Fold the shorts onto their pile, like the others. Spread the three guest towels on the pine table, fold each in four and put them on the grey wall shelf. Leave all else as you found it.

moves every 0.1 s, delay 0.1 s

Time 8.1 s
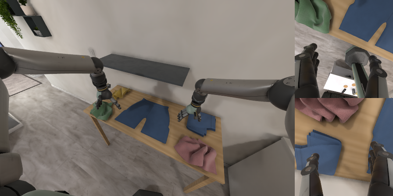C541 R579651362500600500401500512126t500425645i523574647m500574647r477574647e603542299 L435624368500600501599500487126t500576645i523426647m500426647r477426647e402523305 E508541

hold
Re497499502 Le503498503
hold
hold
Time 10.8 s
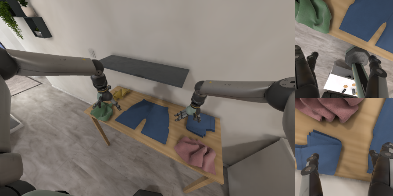C541 R579653362500600500401500512126t500425645i523597634m500573647r477597634e602543299 L435627367500600501599500487126t500575645i523398630m500426647r477398630e402524306 E508541

R497501497502501499500t500510500m500490500e505507499 L504503497501492498500t500490500m500510500e493514502
R496501496503501499500t500511500m500490500e505507498 L505504496502489498500t500489500m500510500e491518502
R494502495504502499500t500509500m500490500e504505498 L506505496502486498500t500491500m500510500e490518500
R493503495504502499500t500507499m500490499e503504499 L506507495502484497500t500493500m500511500e492516500
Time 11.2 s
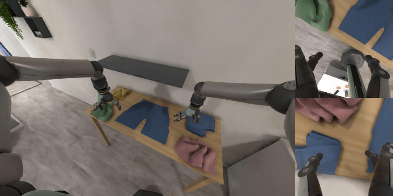C541 R578654361501600503401501513107t500437645i523598633m500561647r477598633e605545298 L437629367503600503600497502107t500564646i523398630m500439647r477398630e398528305 E508541

R493502495504502499500t500506499m500489499 L507507495502483496500t500494500m500511500
R493502495504502499500t500506500m500489500 L507507495502482496500t500494499m500511500
R493502496504502499500t500507500m500489500 L507507495502483497500t500493499m500511500
R493502497504502499500t500508500m500489500 L507507496502483497500t500493499m500511500
